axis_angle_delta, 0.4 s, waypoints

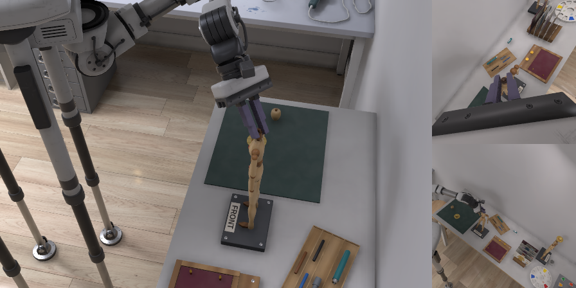R 571 -403 352, 24 -59 -77, -93 -37 0, 13. Base. Camera 342 -1086 1098, 14 66 -74, 98 -21 -1

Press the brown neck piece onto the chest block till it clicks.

position: 0.0 0.0 -0.9; rotation: 0.06 -0.02 1.00 0.5; gripper: 0.0
base: 0.0 0.0 0.0
